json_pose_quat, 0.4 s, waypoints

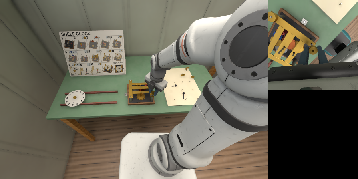R 370 39 108, 0 -1 -100, -68 -73 1, 23. Camera -2 150 625, 60 0 -80, 0 -100 0
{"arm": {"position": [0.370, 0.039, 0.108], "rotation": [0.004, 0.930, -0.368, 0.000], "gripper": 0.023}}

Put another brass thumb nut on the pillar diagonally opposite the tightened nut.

{"arm": {"position": [0.368, 0.132, 0.120], "rotation": [-0.001, 0.977, -0.215, 0.001], "gripper": 0.000}}
